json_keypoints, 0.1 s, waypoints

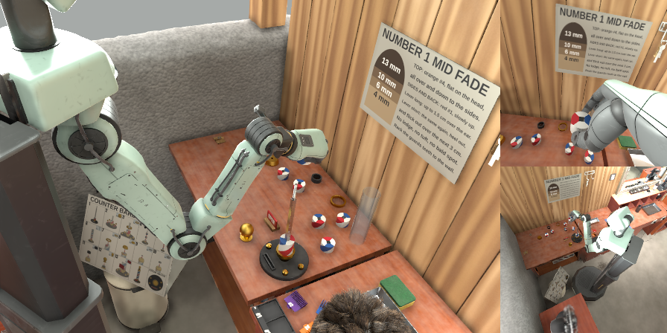R 561 -270 1128, 47 18 -86, 64 -74 19, 26, tips 20 25 149, 20 86 150, 8 55 75, -14 52 67. Base. Camera -323 -575 1836, 68 37 -64, 51 -86 5
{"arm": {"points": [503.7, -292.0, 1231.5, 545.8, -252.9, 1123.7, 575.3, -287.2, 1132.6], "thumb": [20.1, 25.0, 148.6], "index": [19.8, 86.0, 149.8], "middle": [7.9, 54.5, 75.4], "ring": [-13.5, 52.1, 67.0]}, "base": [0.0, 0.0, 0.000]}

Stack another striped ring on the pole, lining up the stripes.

{"arm": {"points": [424.9, -315.4, 1261.7, 471.9, -281.9, 1155.3, 491.3, -305.8, 1161.0], "thumb": [20.4, 33.6, 147.1], "index": [20.9, 77.2, 148.2], "middle": [7.9, 53.9, 76.0], "ring": [-13.5, 52.2, 67.0]}}
